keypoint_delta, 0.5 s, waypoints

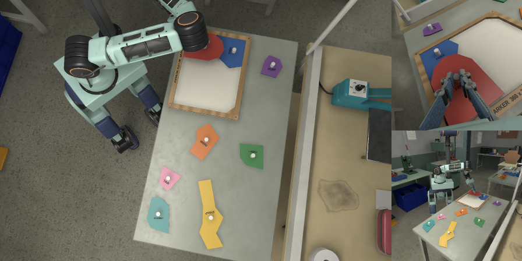R 43 1105 628, 62 69 -37, -51 0 -86, 17. Camera 1164, 1 98 20, 100 -1 0

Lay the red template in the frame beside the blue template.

R500505503488502483504502512
